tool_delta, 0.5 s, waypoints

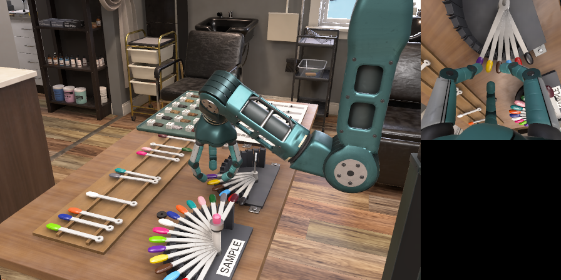R 9 437 781, -2 99 11, 8 11 -99, 39, tips 0 -27 153, 24 14 153, -25 14 153. Base. Camera 1401, 0 42 91, 100 0 0

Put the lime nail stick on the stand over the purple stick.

R317596498492499532499t500500500i499500500m501500500 B500500500
